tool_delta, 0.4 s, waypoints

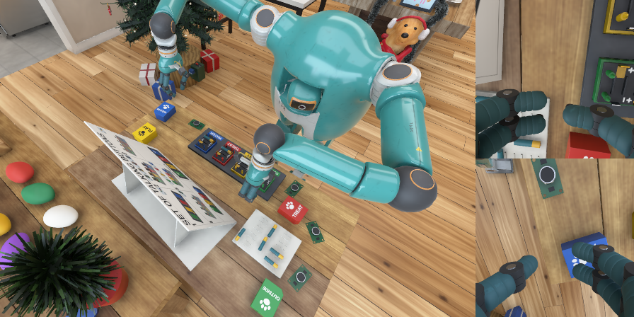R -217 579 733, 0 100 0, -71 0 -70, 32, tips 0 -25 145, 12 24 147, -12 25 147. L 71 632 323, -6 100 -6, 59 9 80, 13, tips 0 16 129, 12 -15 131, -12 -15 131. Base. Camera 711, 3 82 58, 100 -4 0

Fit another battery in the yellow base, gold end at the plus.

R500500500500500500501t500500500i500500500m500500500 L362419525502499500499t500500500i500500500m500500500 B500500500
